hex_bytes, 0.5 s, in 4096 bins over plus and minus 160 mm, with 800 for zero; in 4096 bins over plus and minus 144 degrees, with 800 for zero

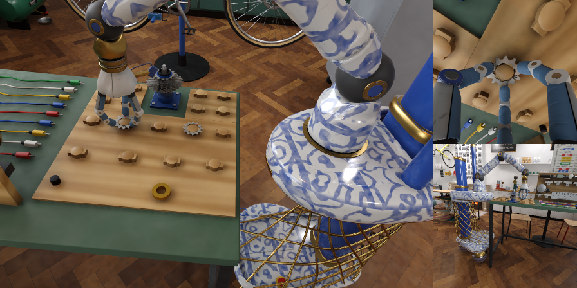R -202 507 582, 0 100 -1, 4 -1 -100, 40, tips 0 -27 147, 25 15 147, -25 14 147. Base. Camera 1401, 5 71 70, 100 -8 0

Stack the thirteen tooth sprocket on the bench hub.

80A7F86D7800800800D2980085B7DC7767C17C28977AC7C2800800800
